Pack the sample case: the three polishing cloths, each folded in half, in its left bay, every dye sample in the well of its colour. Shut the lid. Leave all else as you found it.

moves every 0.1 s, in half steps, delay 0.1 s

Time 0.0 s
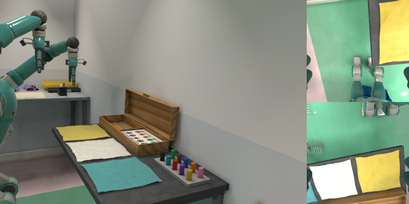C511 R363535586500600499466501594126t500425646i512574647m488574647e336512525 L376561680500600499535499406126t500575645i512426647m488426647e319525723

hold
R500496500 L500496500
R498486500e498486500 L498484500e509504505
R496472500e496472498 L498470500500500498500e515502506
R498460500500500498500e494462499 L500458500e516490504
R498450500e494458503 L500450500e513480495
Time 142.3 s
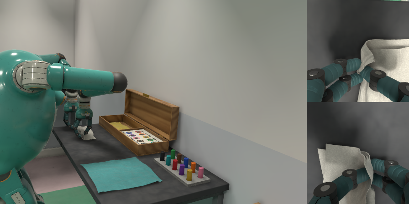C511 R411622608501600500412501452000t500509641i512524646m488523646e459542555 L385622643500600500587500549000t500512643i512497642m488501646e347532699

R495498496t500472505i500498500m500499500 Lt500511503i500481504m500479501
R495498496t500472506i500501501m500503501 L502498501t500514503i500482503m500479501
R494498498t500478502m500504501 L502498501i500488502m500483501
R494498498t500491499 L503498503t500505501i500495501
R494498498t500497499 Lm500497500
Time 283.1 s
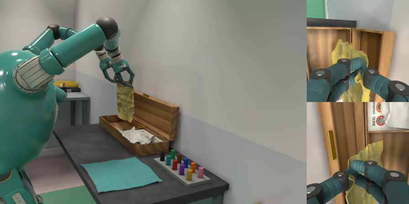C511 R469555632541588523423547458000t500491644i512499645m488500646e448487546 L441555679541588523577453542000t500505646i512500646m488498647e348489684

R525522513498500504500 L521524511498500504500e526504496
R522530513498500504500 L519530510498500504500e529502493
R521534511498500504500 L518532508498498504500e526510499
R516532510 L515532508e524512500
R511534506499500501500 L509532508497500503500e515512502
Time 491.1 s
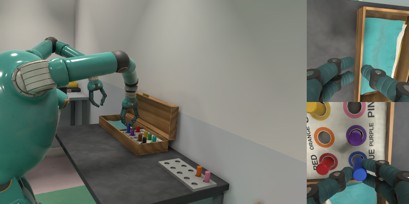C511 R471605613501600500412501452010t500486645i512514647m488513646e461518544 L422588655522597513585475547008t500513645i512487647m488488647e344508675

hold
R500504500
R502508500
R502510500
R502510500
R500512500
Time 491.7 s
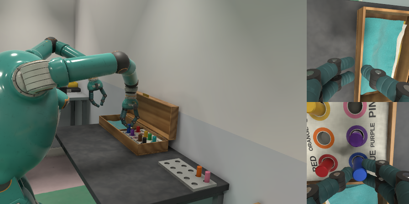C511 R471607613500600500412501452010t500486645i512514647m488513646e461520545 L422588655522597512585475547008t500513645i512487647m488488647e344508675

R500514500
R500514500
R500512500
R500510500i500490496
R500508500
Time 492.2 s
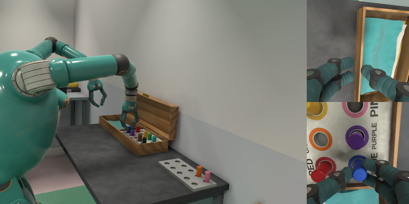C511 R471610613501600501412501452010t500486645i512514647m488513646e461522545 L422588655522597512585475547008t500513645i512487647m488488647e344508675

R500506500
hold
hold
Rt500505498i500495498m500497499
Rt500501500i500500501m500500501
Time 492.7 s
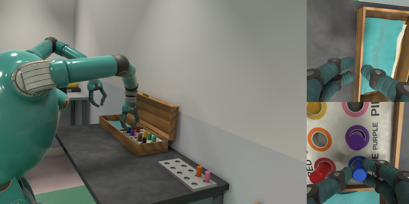C511 R471611613501600501412501452010t500486645i512513646m488513646e461522545 L422588655522597512585475547008t500513645i512487647m488488647e344508675

Rt500499500i500502500m500502500
Rt500497500i500503500m500503500
Rt500496499i500504499m500504499
Rt500493500i500507500m500507500
hold
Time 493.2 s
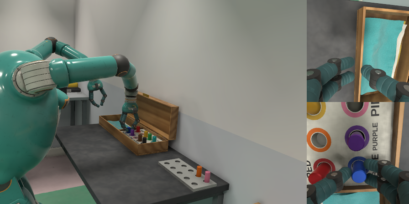C511 R471612613501600500412501452020t500481645i512518646m488517646e461522545 L422588655522597512585475547008t500513645i512487647m488488647e344508675

hold
hold
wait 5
R500490500
R500480498
R505466495
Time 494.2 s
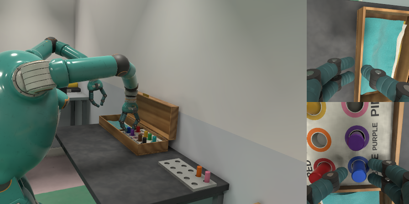C511 R471610613501600501412501452028t500477645i512522647m488521646e461521545 L422588655522597512585475547008t500513645i512487647m488488647e344508675

R510462485
R526466469e513468471
R538476452
R547486441
R548494437
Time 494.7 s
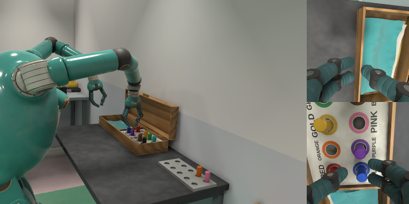C511 R478602605501600501412501452028t500477645i512522647m488521646e466514535 L422588655522597512585475547008t500513645i512487647m488488647e344508675

R548496437
R546496439
R546496439
R546496439
R546496439
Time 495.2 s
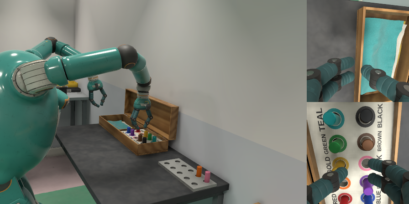C511 R490601588500600501412501452028t500477645i512522647m488521646e472512521 L422588655522597512585475547008t500513645i512487647m488488647e344508675

R546498439
R544498439
R544498439
R544498439e507494457
R544498437
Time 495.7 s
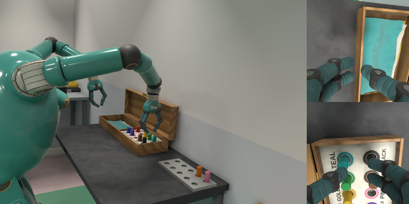C511 R502600571500600500412500452028t500477645i512522647m488521646e475511507 L422588655522597512585475547008t500513645i512487647m488488647e344508675

R544498437
R544498439
R544502439
R546502439
R546500439
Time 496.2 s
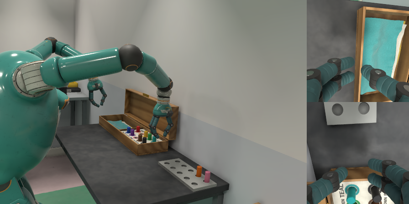C511 R514600554500600500412500452028t500477645i512522647m488521646e476512496 L422588655522597512585474547008t500513645i512487647m488488647e344508675

R546502439
R546502439
R548502439
R548504439
R546504439e500510484
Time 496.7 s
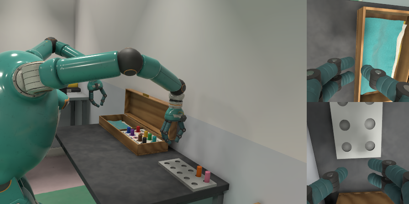C511 R526600537500600500412500452028t500477645i512522647m488521646e477516488 L422588655522597512585475547008t500513645i512487647m488488647e344508675

R545504441500500498500
R547504441
R547506441
R550504439
R549506441
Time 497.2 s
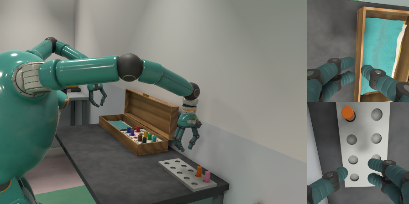C511 R539601521500600500412500452028t500477645i512522647m488521646e477521485 L422588655522597512585475547008t500513645i512487647m488488647e344508675

R545510445
R537520456
R528528467
R519528478
R512522485
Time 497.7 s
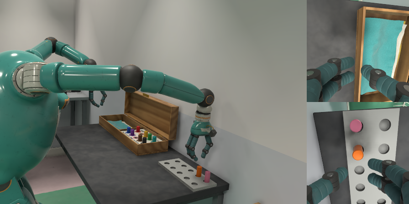C511 R549606509500600500412500452028t500477645i512522647m488521646e479532489 L422588655522597513585475547008t500513645i512487647m488488647e344508675

R505512495
hold
hold
hold
R500504500
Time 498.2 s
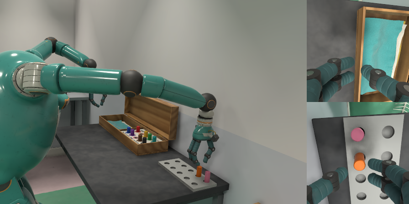C511 R550608508500600500412500452028t500477645i512522647m488521646e479533490 L422588655522597513585475547008t500513645i512487647m488488647e344508675

R500506500
R498512502
R498516504
R500518502
R500518500
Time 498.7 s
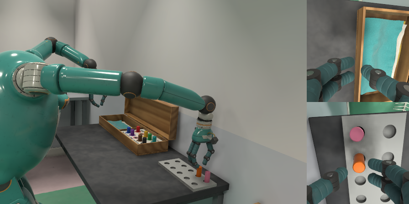C511 R549612508500600500412500452028t500477645i512522647m488521646e479535491 L422588655522597512585475547008t500513645i512487647m488488647e344508675

R500520500
R500518500
R500514500
R500508500
hold
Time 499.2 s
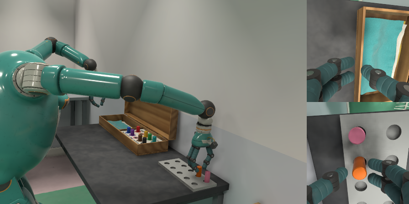C511 R549616508500600500412500452028t500477645i512522647m488521646e479538492 L422588655522597512585475547008t500513645i512487647m488488647e344508675

R500502500
hold
hold
Rt500504500i500495500m500496500
Rt500505500m500495500
Rt500505500i500495500
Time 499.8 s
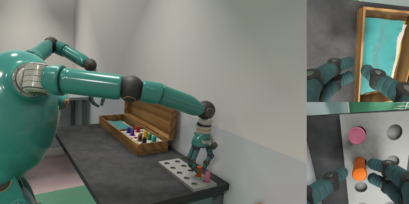C511 R549616508500600500412500452024t500479645i512520647m488520647e479538492 L422588655522597512585475547008t500513645i512487647m488488647e344508675

Rt500505500i500494500m500495500
Rt500505500i500495500m500495500
Rt500505500i500494500m500495500
Rt500499500i500499500m500495500
Rt500499500m500495500
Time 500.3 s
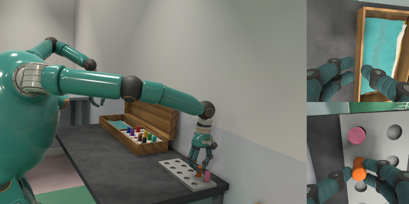C511 R549616508500600500412500452013t500484646i512515648m488513647e479538492 L422588655522597513585475547008t500513645i512487647m488488647e344508675

Rt500506498i500495498m500498499
Rt500511496i500492497m500497498
Rt500511496
Rm500495498
Rt500508497i500492497
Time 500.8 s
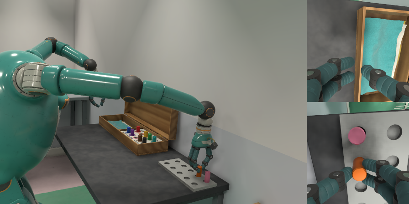C511 R549616508500600500412500452011t500486645i512514647m488512646e479538492 L422588655522597512585475547008t500513645i512487647m488488647e344508675

hold
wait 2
R500494500
R500488500
R500478500
R500472500
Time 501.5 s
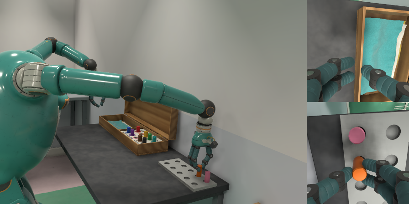C511 R549614508500600500412500452011t500486645i512514647m488512646e479537491 L422588655522597512585475547008t500513645i512487647m488488647e344508675

R500462500
R500456500
R498460502
R496472503
R491470509
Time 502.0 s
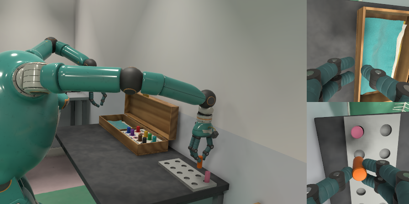C511 R549604508500600500412500452011t500486645i512514647m488512646e479530488 L422588655522597512585475547008t500513645i512487647m488488647e344508675

R484464518
R474458529
R463462540e490450485
R456476547e491454489
R454490551
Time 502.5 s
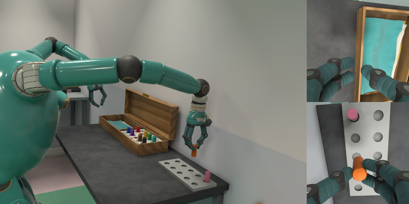C511 R541595517501600500412501452011t500486645i512514647m488512646e476518484 L422588655522597513585474547008t500513645i512487647m488488647e344508675

R451502553
R455496555 L500498500500500498500
R455498555
R453500555500500502500
R455500557
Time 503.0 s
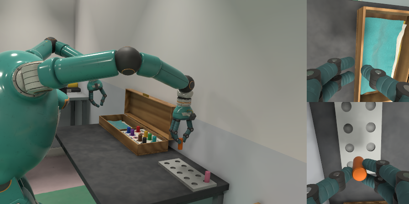C511 R529595532500600500412500452011t500486645i512514647m488512646e475513485 L422588655523597513585474547008t500513645i512487647m488488647e344508675

R457502557
R459500558
R459500558
R459500560e498488532
R461500560e497488538
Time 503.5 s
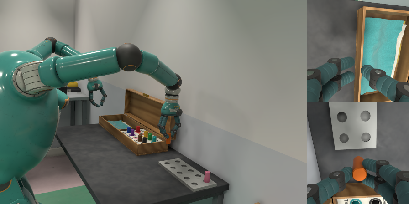C511 R517595547500600500412500452011t500486645i512514647m488512646e475510491 L422588655523597513585474547008t500513645i512487647m488488647e344508675

R463500560
R465502560
R465502560
R466498562
R466498562
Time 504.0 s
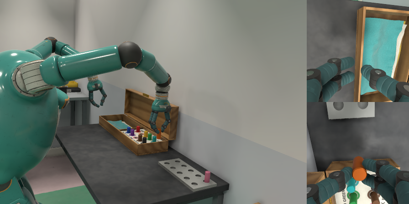C511 R508595564500600500412500452011t500486645i512514647m488512646e475509503 L422588655523597513585474547008t500513645i512487647m488488647e344508675

R466500562
R464500562
R464500562
R468500563
R470502563
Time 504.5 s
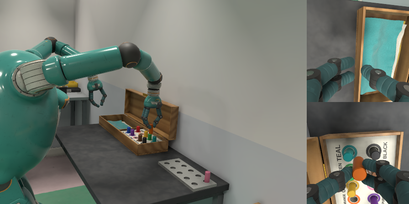C511 R499595581500600500412500452011t500486645i512514647m488512646e473510516 L422588655523597513584474547008t500513645i512487647m488488647e344508675

R472500563e485506559
R474500565e481508560
R476500568e478514562
R478502568
R480514564
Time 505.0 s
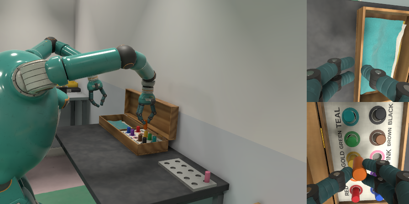C511 R492595599500600500412500452011t500486645i512514647m488512646e467514532 L422588655523597513584474547008t500513645i512487647m488488647e344508675

R483526560
R489534545
R493538525
R499532512
R500522504
